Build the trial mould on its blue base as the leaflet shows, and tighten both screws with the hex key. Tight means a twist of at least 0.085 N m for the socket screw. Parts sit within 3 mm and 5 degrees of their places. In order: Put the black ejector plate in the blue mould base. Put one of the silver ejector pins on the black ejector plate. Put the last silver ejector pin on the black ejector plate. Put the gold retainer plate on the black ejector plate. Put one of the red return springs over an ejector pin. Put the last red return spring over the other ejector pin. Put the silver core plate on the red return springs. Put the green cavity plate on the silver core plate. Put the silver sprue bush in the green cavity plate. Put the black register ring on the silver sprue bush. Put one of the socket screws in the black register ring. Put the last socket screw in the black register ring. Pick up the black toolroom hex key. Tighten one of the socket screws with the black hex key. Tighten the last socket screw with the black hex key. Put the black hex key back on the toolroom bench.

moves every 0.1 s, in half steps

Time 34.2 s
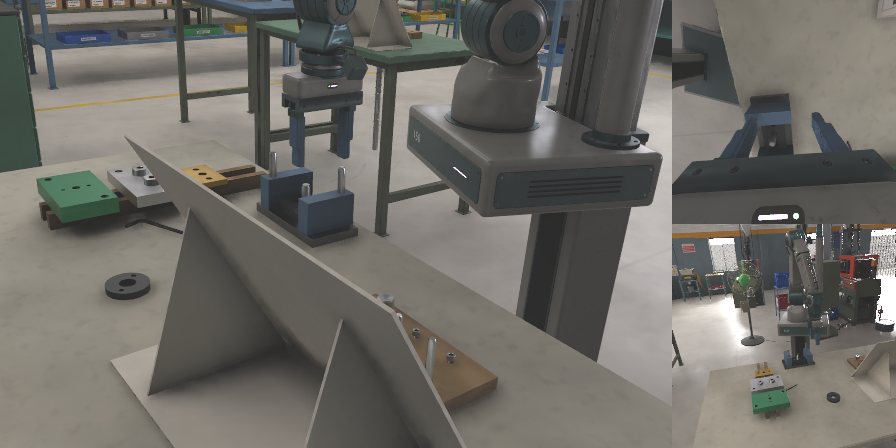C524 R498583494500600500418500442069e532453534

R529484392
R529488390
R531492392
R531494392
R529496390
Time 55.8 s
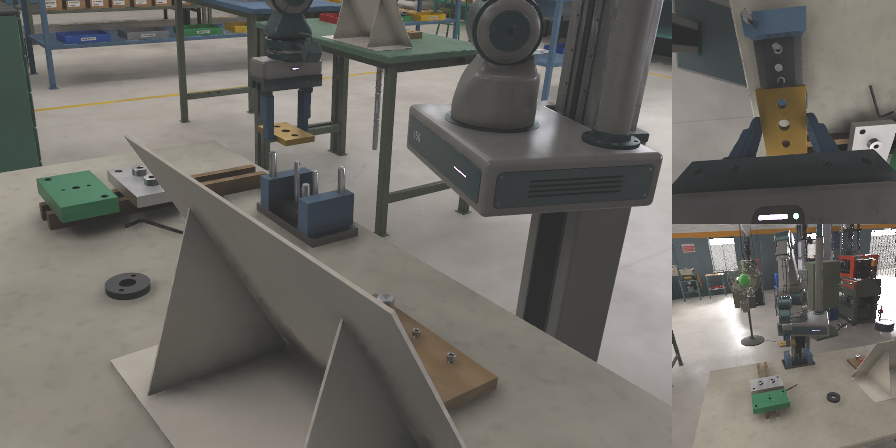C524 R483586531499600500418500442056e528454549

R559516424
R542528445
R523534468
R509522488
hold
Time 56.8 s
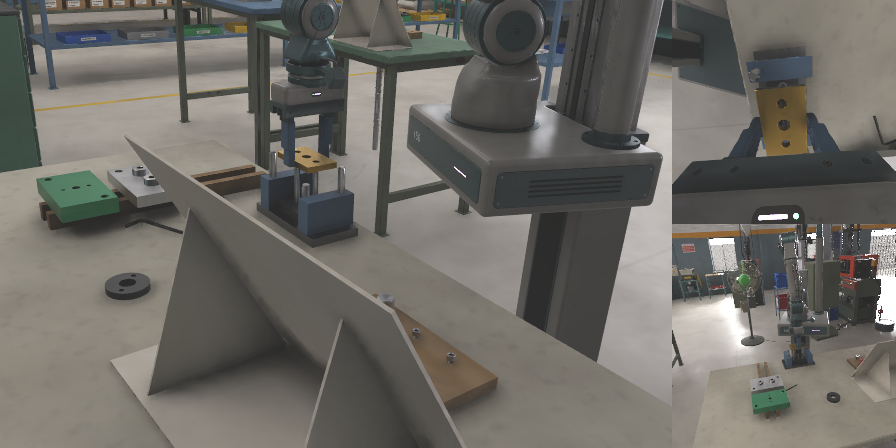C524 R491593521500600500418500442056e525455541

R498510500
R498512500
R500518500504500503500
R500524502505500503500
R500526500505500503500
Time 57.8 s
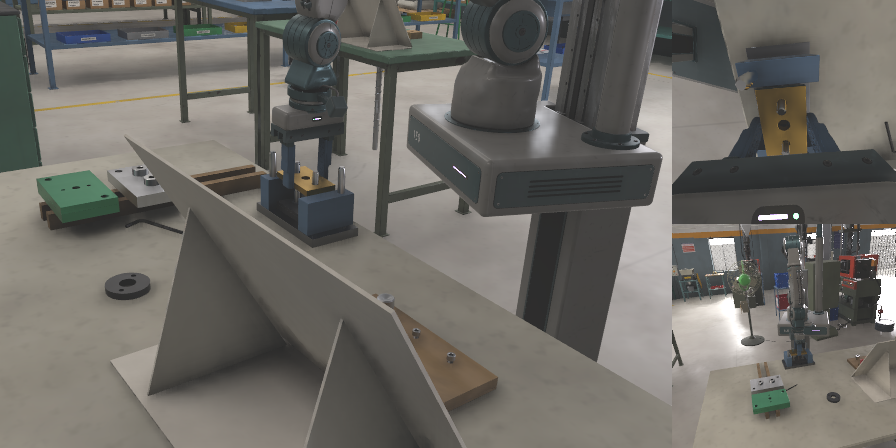C524 R491602521497600503418500442056e519460533

R500504498502500500500
R500506500
R500504500
hold
hold
hold
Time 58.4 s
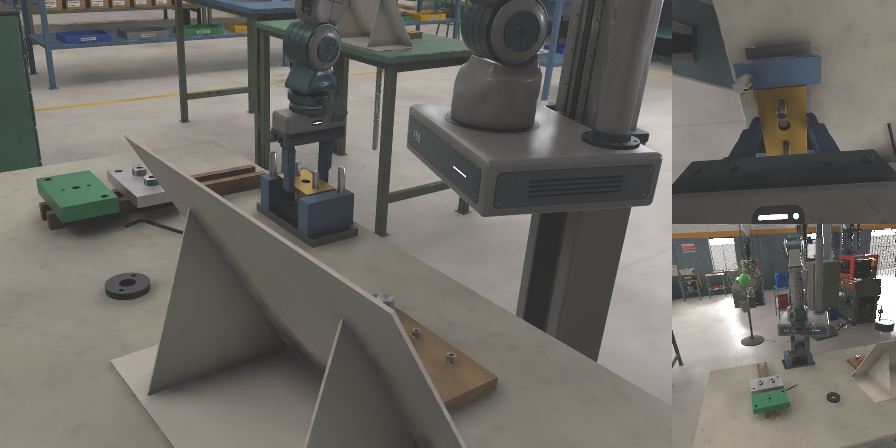C524 R491603521497600504418500442056e518461531

R500510500495500497500
R500524500491500496500
R500536500
R500538500
R500528500
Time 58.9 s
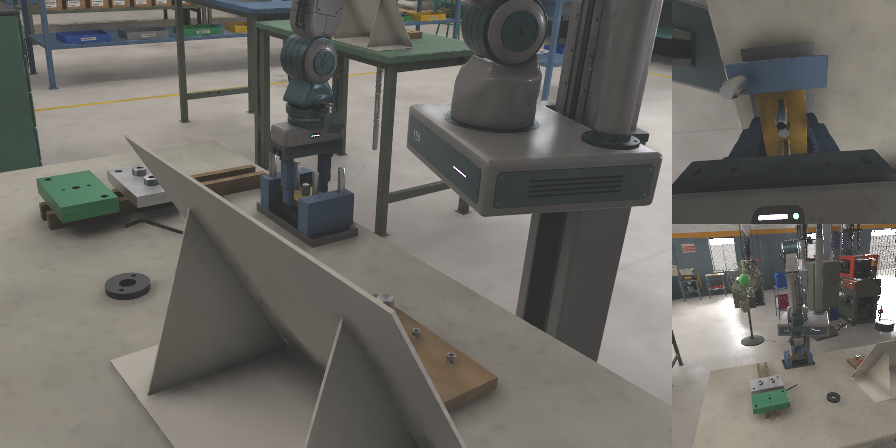C524 R491610521499600500418499442056e511466532

R500514500
hold
R500498500500500500500
hold
hold
R500500500500500500514
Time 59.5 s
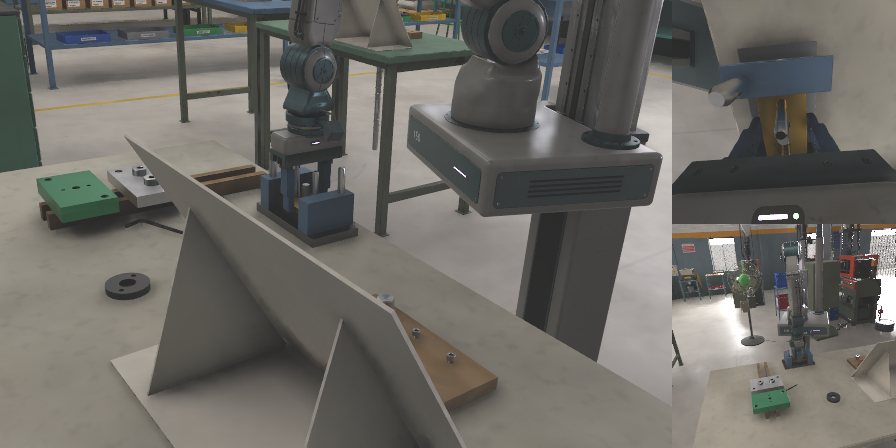C524 R491612521500600500418500442056e509468531

hold
hold
hold
hold
hold
R500468500
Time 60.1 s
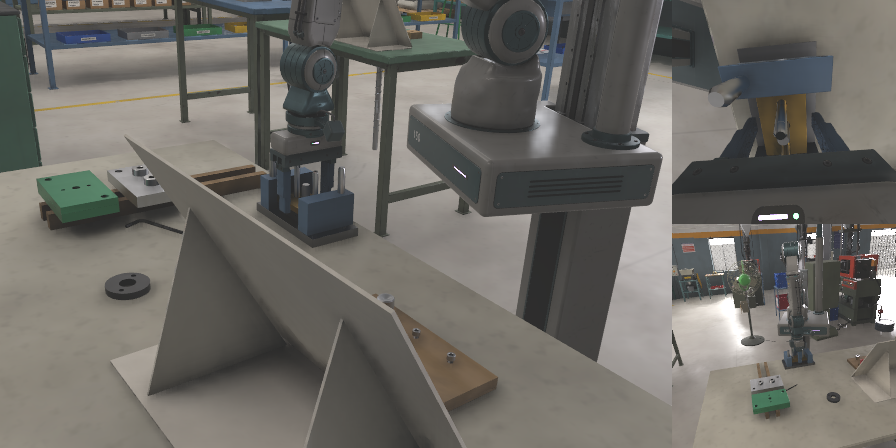C524 R491612521500600500418500442070e509468531

R500438500
R509432496
R522448484
R543464460
R566474440e556476458
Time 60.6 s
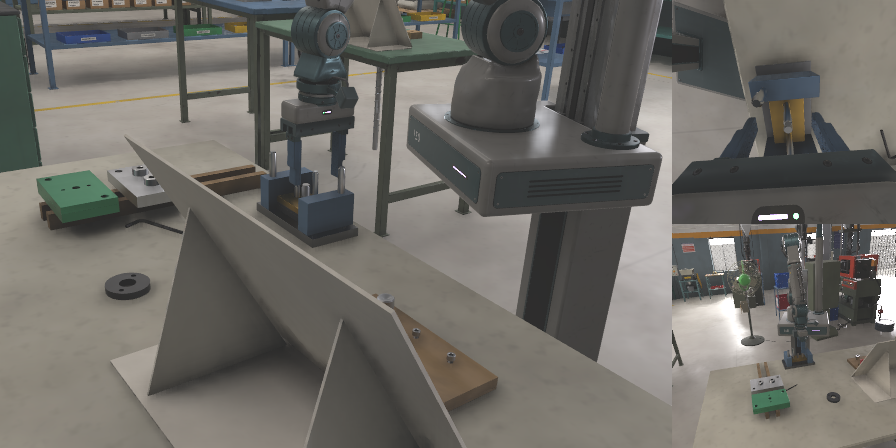C524 R497598515499600500418499442070e522458536

R579484426
R578490418500500500466
R577496416
R573498413
R570500410
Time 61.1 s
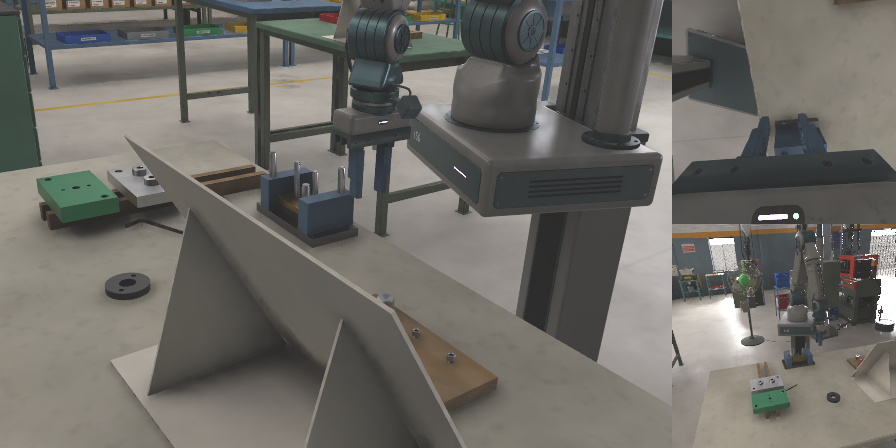C524 R517596494499600500418499442036e535455521

R563500405
R553500401
R542498396
R526500393
R513500390
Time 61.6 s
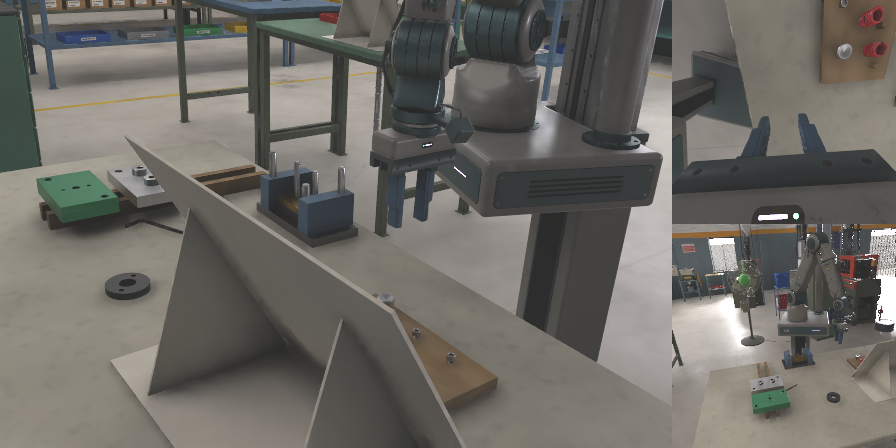C524 R528596467499600500418500442036e542458507

R490502390
R471502394
R451506402
R438512414
R435518429
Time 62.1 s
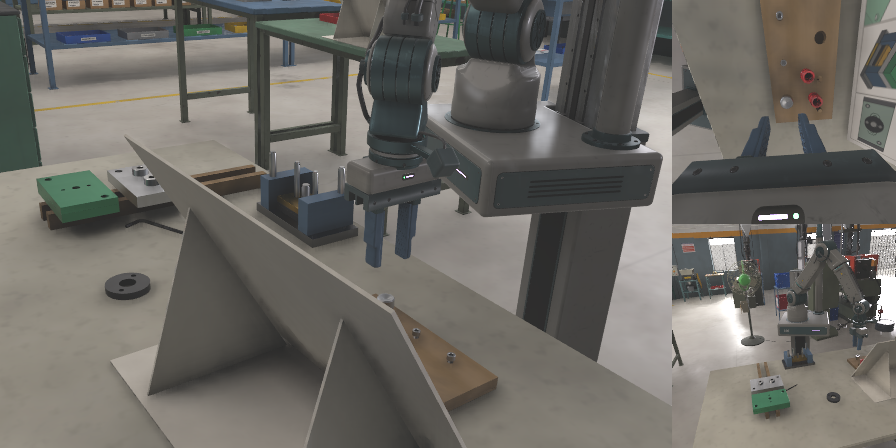C524 R518598441500600501418500442036e536469494

R440524447
R456532464498500500500e474542470
R472538480
R488528491
hold
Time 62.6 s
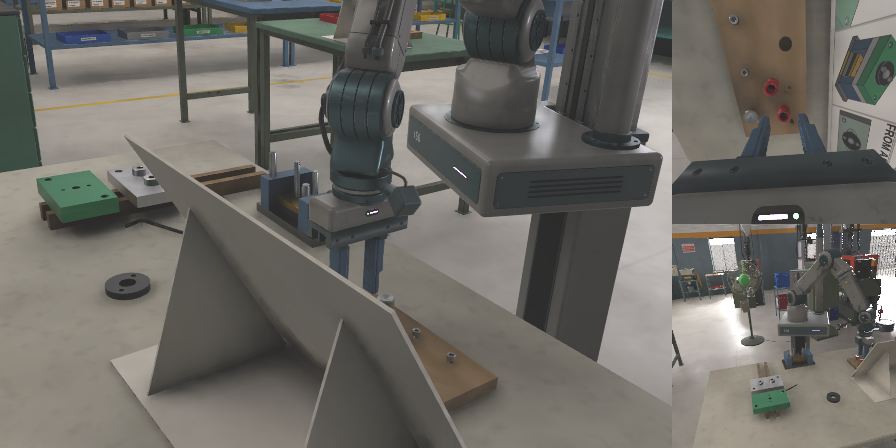C524 R509605434500600500418500442036e530479487

hold
hold
R500512500
R500526500
R500532500
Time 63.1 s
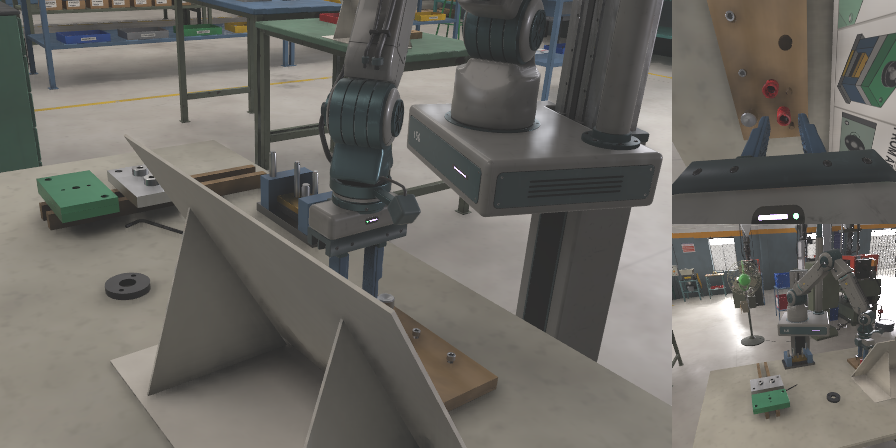C524 R510609434500600500418500442036e529480486

R500530500
R500520500
R500510500
R500502500
hold
R500500500500500500464
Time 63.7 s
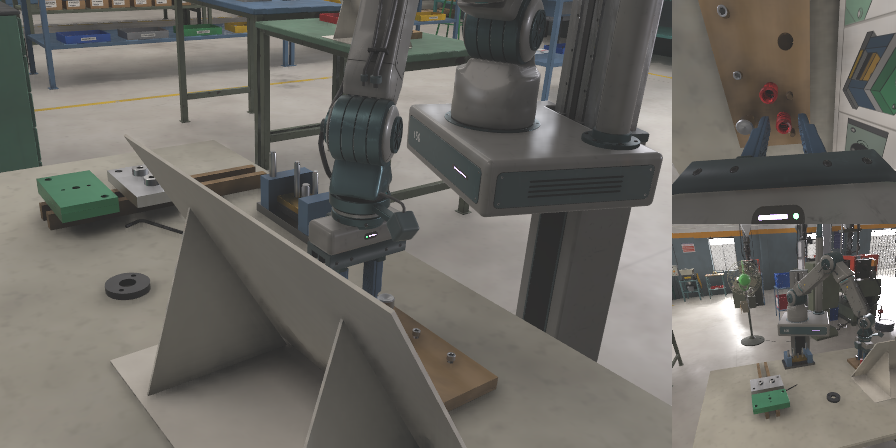C524 R510612434500600500418500442036e528483484

hold
hold
hold
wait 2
R500464502
R499430506
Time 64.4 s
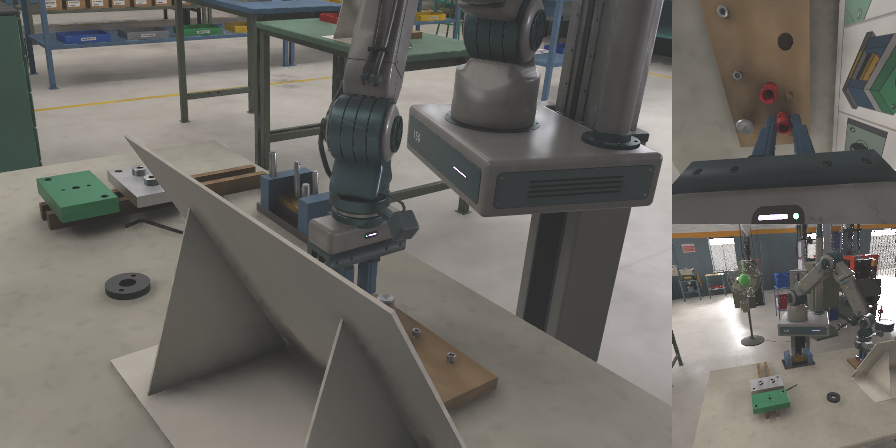C524 R509610434500600500418500442019e529482485

R496412528
R491418551
R486432577
R484448599
R481464610
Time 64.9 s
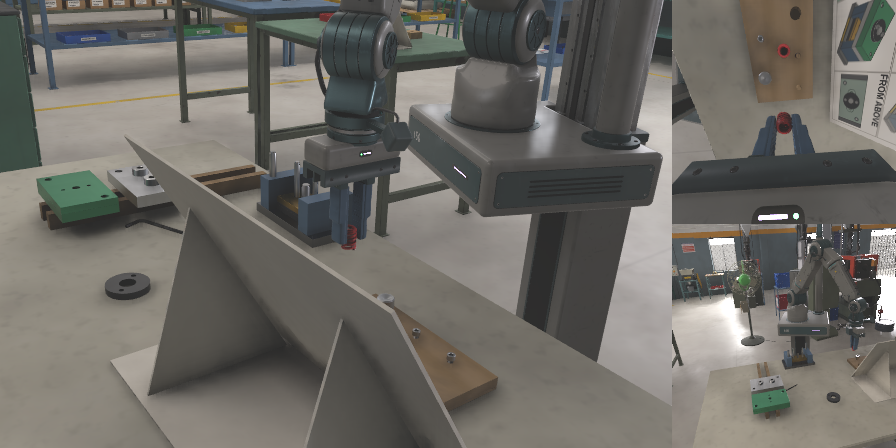C524 R507591449500600499418500442019e532466502

R479474612
R478482614
R480486614
R480490616
R480494614e511476555
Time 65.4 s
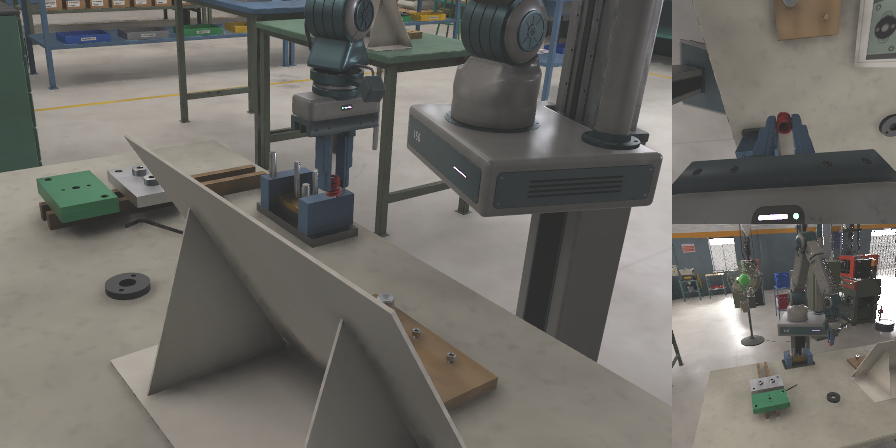C524 R501586479500600499418500442019e533456520

R480496616
R480498614
R478500616
R480504608
R486514579
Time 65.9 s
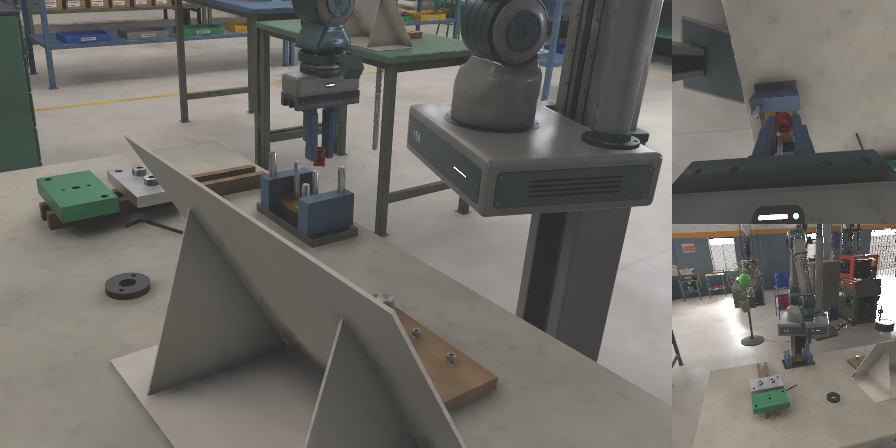C524 R496586509500600499418500442019e534452535

R492524547
R498520520
R499508506
hold
hold
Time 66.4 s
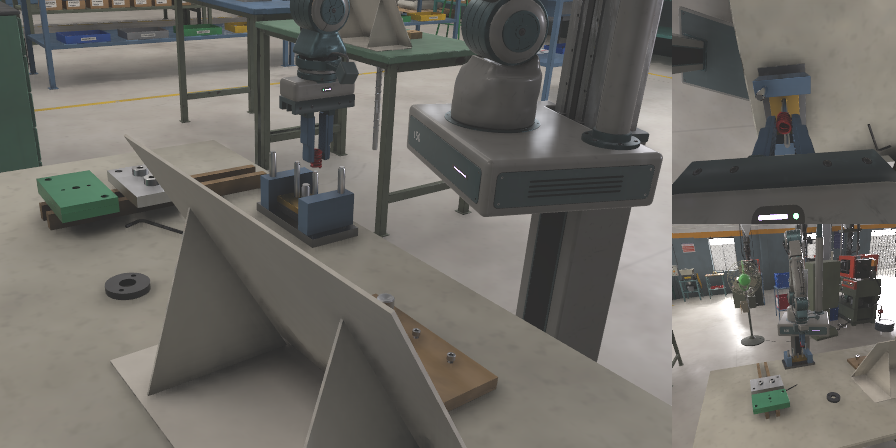C524 R495589515500600500418500442019e531453536

R500502500
R500508500
R500512500
R500518500
R500536500
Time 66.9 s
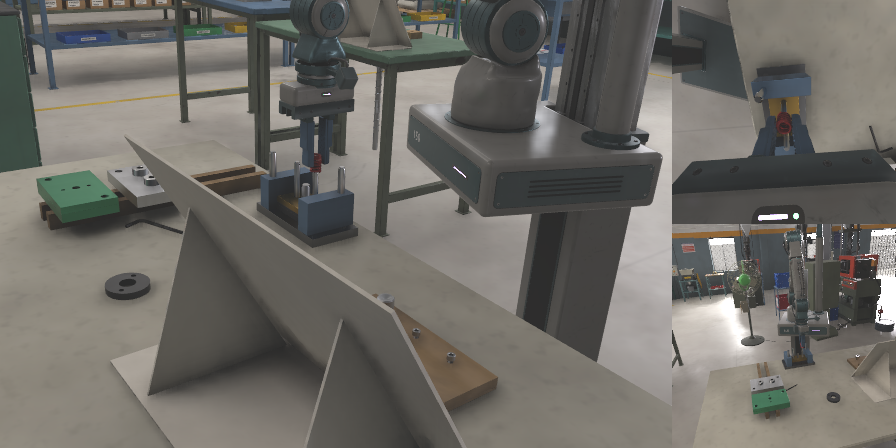C524 R495592515500600500418500442019e529454535

R500556500
R498566500
R500562500
R500540500
R500518500
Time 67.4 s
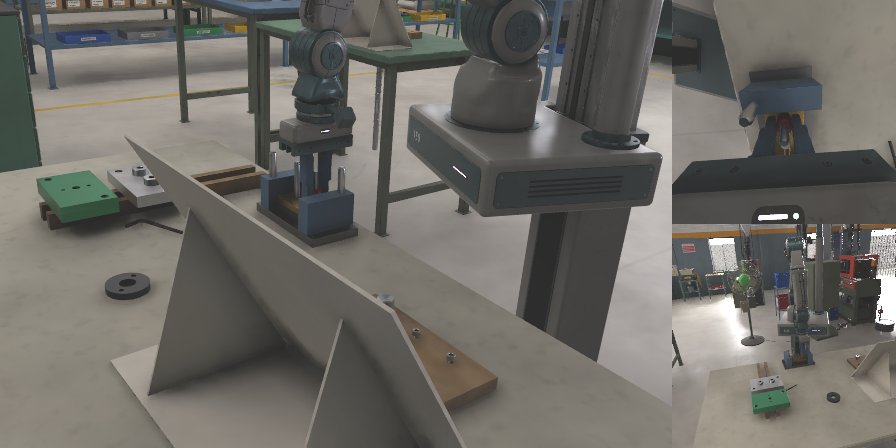C524 R495606515500600500418500442019e516463529

R500504500
hold
hold
R500502502500500500513
hold
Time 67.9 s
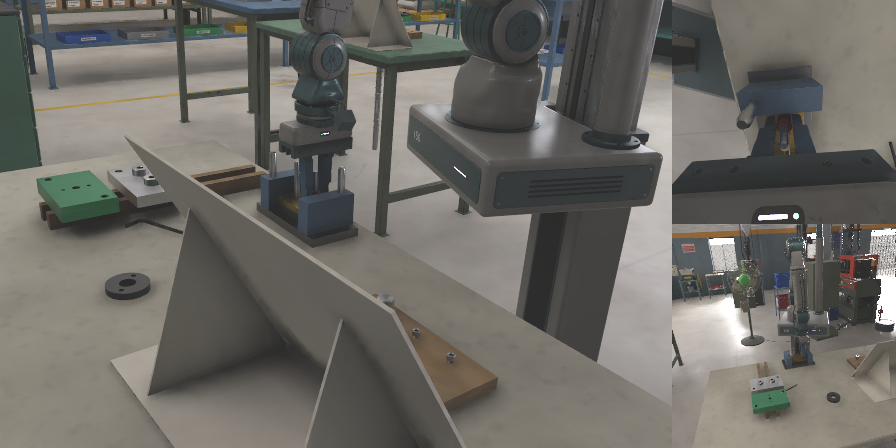C524 R495607515500600500418500442032e516463528

hold
R500500500
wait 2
R500464500
R500430500
R502418498
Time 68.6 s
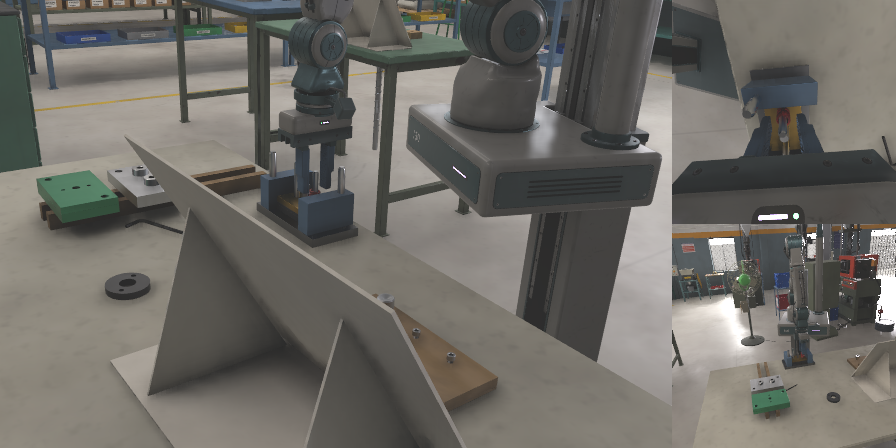C524 R494600515500600500418500442032e522459532

R504430493500498500500
R508452463500494498500
R519474430500488498500
R526490403500484500500
R529498390500482500504e510508443
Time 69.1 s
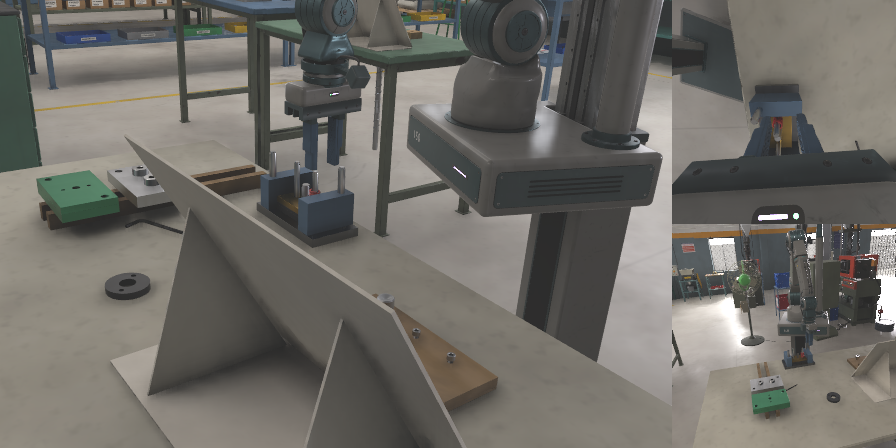C524 R498589502500600500423500436032e532454531

R530500386500482500500
R530500386500482500500
R529500388500482500500
R529500388498482500500
R530504386498482500500
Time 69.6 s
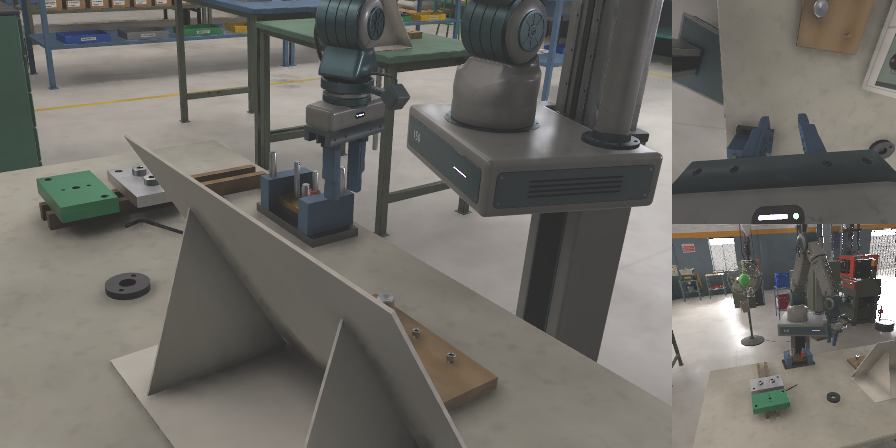C524 R506589473500600500434500424036e533458516

R530506386500482500500
R530510386500482500500
R529514390498482500500
R525518397498482500500
R524524405498484500500
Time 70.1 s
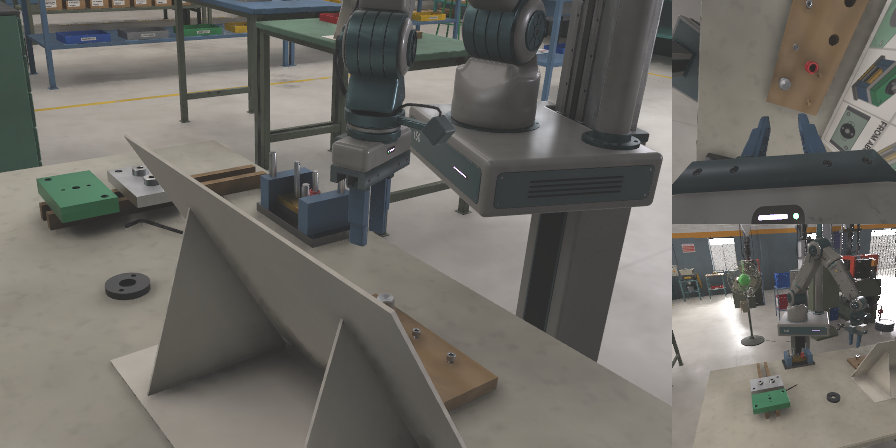C524 R514592444500600500448500415036e531467500

R521532419500486500500
R518540434500488500500
R511550455498490500500
R508556473498492502500
R502538488
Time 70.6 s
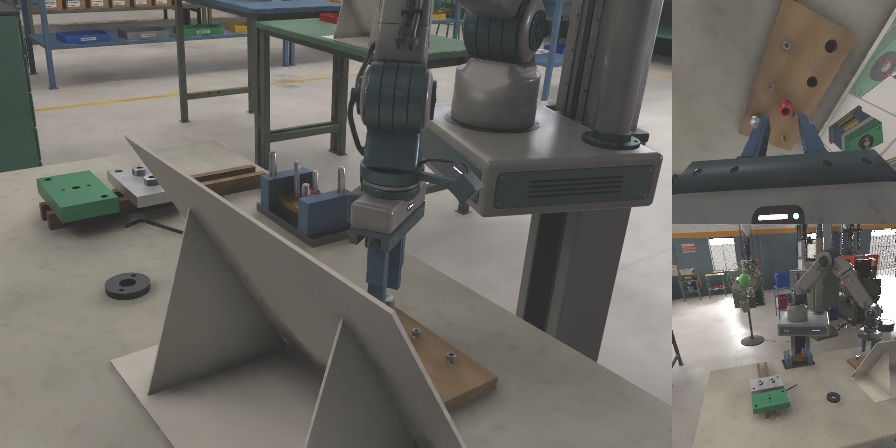C524 R518603428500600500457500410036e530479487

R501514496500498500500
hold
R500498502
hold
hold
hold
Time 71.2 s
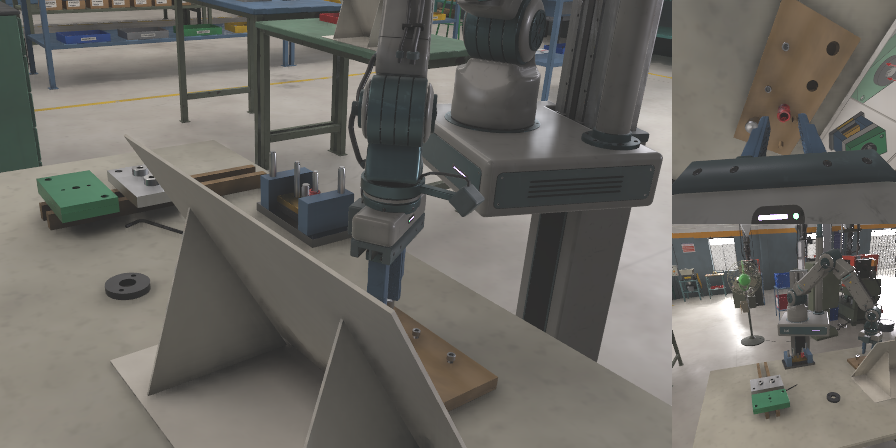C524 R518605428500600500458500409036e529481486

R500498502
hold
hold
hold
R500514500e506506491
R500526500
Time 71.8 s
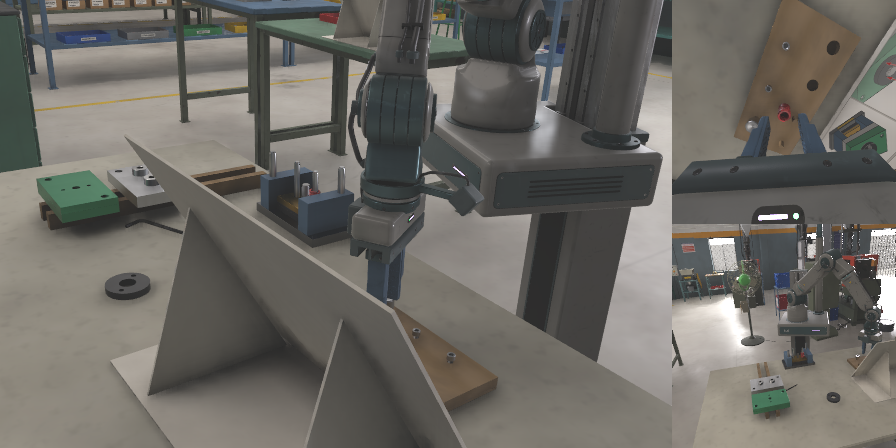C524 R518606428500600500458500409036e530481485

R500532500
R498530500
R500522500
R502510500
hold
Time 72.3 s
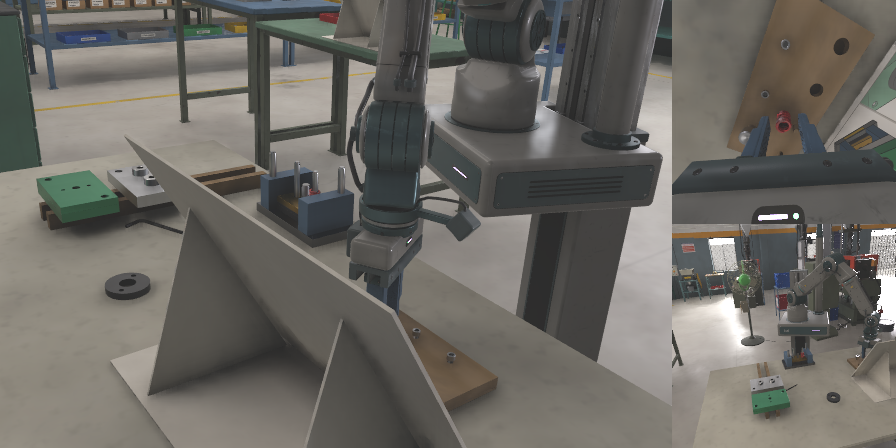C524 R518612428500600500458500409036e529485482

R500500502
R500500500500500500464
hold
R500500500
hold
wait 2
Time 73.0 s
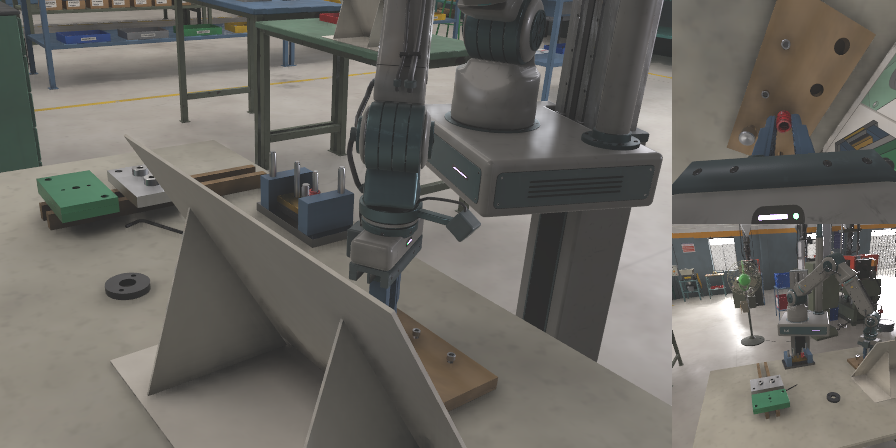C524 R518612428500600500458500409019e529485482

R500466502
R499434506500502500500
R493414523500506500500
R486418546500512500500
R477430571500514500500
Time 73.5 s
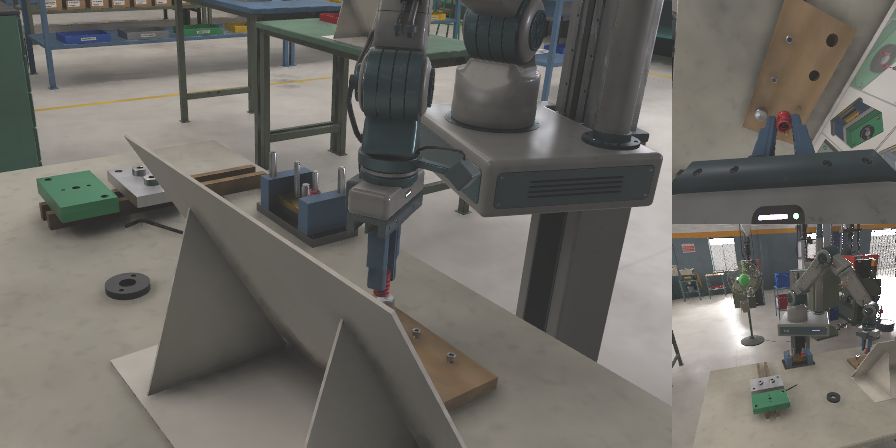C524 R517597433500600500454500411019e531474491

R473446592500514500500
R468462604500516500500
R465474607500516500500
R465482607502516498500
R465486609502514498500
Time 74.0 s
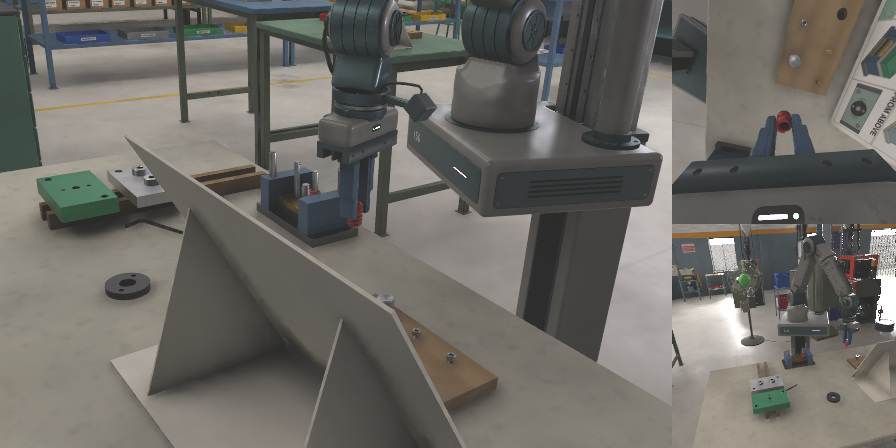C524 R508587459500600499442500419019e532461510

R465490609502514500500
R467492610500516500500
R467494610500516500500
R465496609500516500500
R465498609502516500500
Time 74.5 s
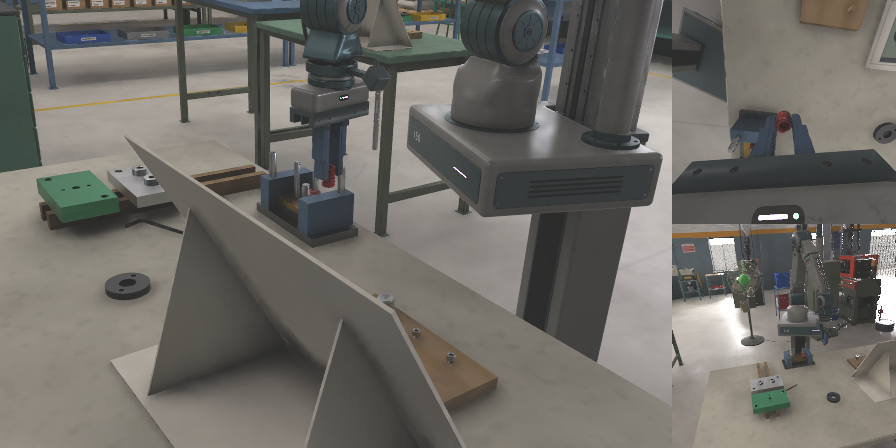C524 R499585487500600499431500428019e532455526

R465500611502514500500e503488544
R465500611500514500500e503490544
R467500610500516500500
R467502608500516500500
R469506602502514500500
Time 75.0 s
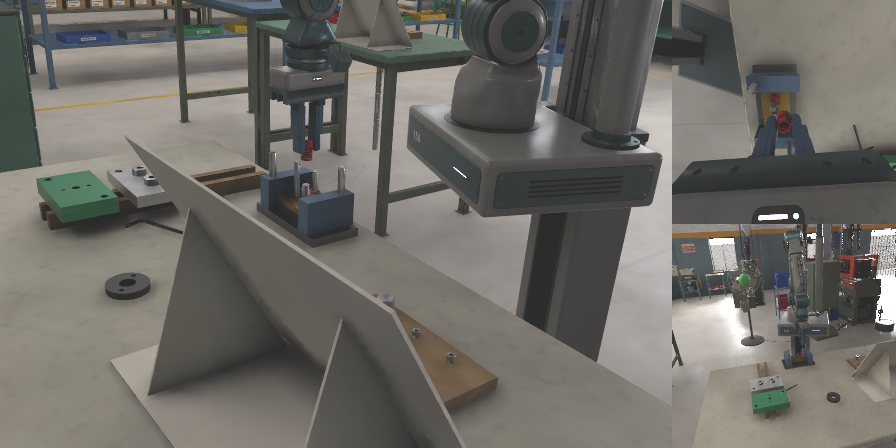C524 R490585516500600499422500438019e532452538

R476516575502510500500
R487522544502506500500
R494516519
R499506506500502500500
hold
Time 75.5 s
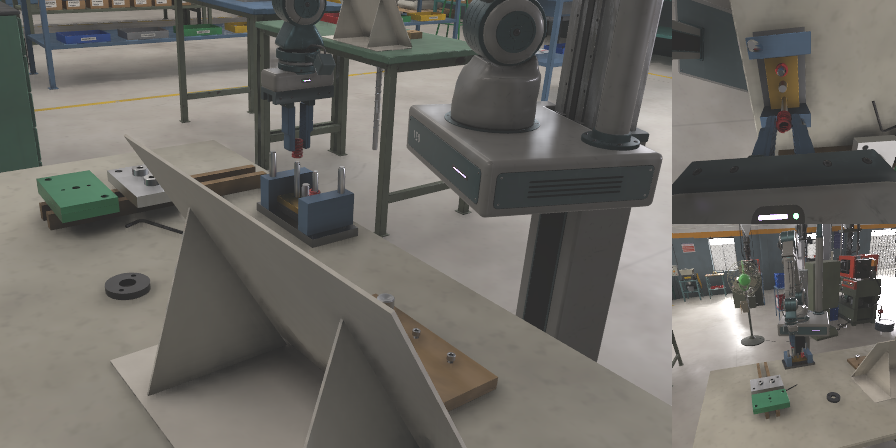C524 R486589527500600500418500442019e528454542

hold
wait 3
R500500498
hold
hold
hold
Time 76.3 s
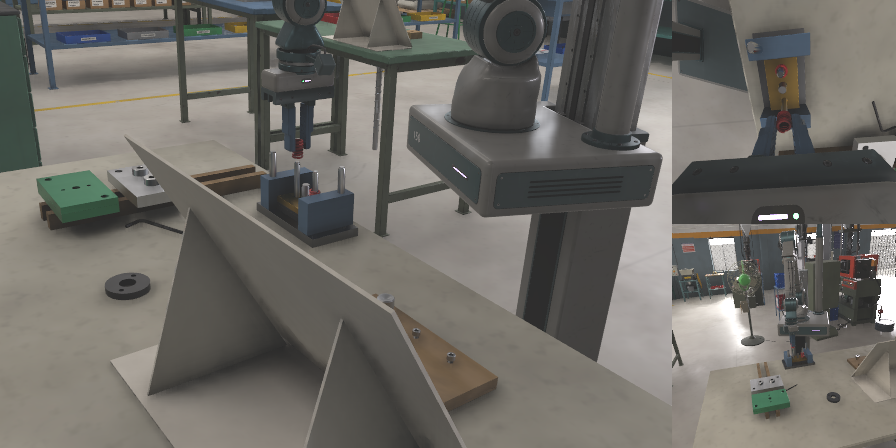C524 R487589527500600500418500443019e528454542

R500504500
R498510500
R498514500
R500518500
R502536500
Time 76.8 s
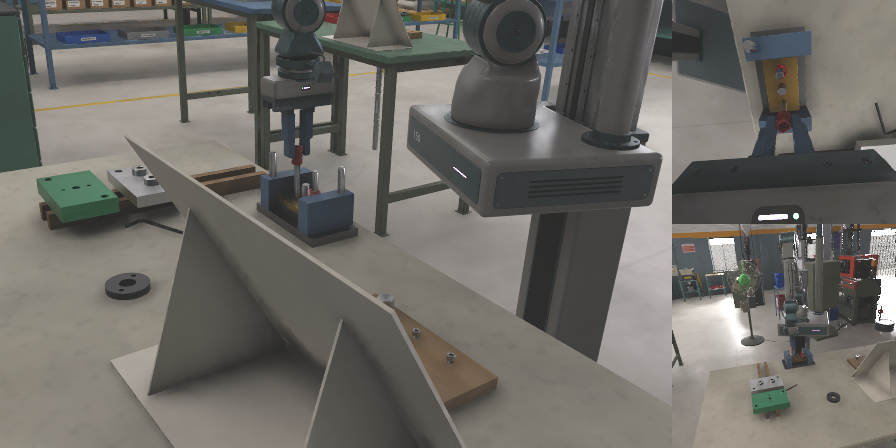C524 R487592527500600500418500443019e525455541

R500554500
R498564500
R500562500
R502542500
R500520502
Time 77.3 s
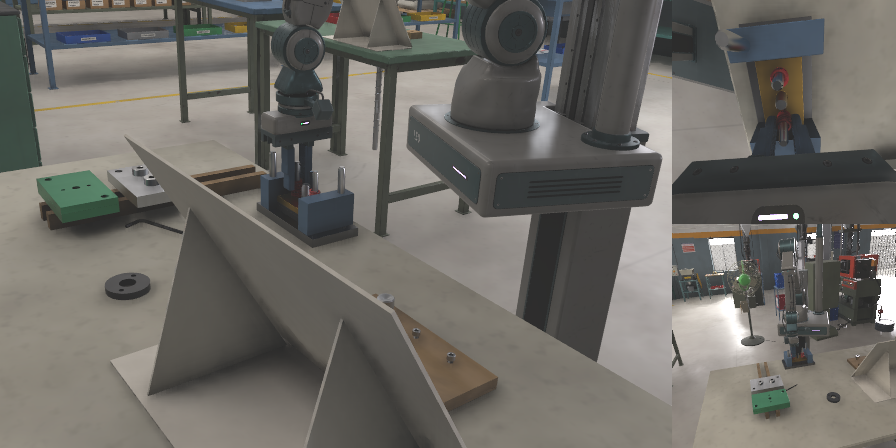C524 R486606527500600500418500443019e513464537

hold
R500502500
hold
hold
R500502500500500500513
hold
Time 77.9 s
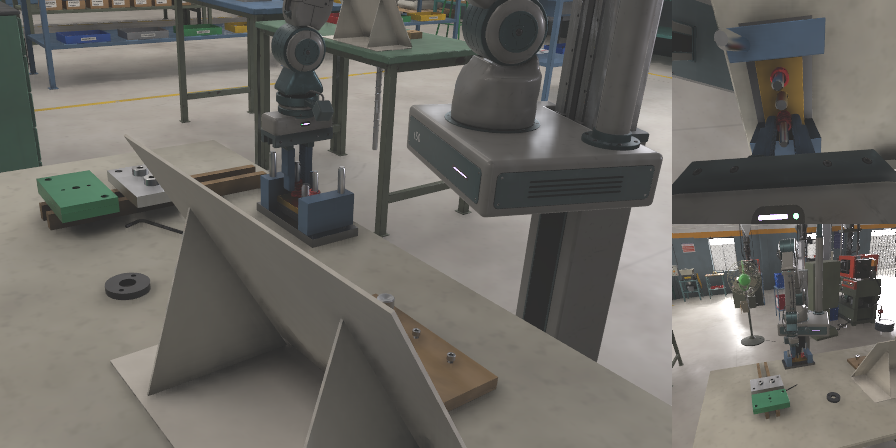C524 R487606527500600500418500443031e513464537

hold
hold
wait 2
R500466500
R498432500
R491416502
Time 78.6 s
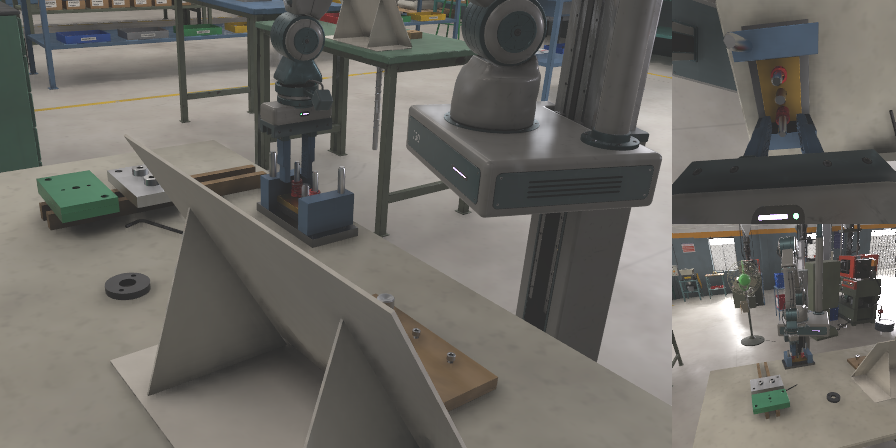C524 R486600526500600500418500443032e518460539

R474424505
R439442510
R410460512
R391480514e458524508
R385492515500500500540e444534505
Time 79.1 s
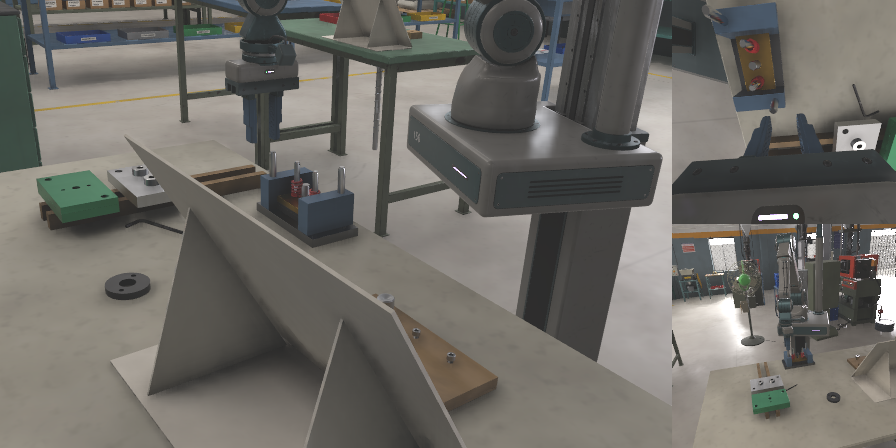C524 R469586529500600500418500443032e521458544

R385500515500500500540e438542505
R386506517500500500540
R386512517500500502540
R388518516500500502532
R397526513
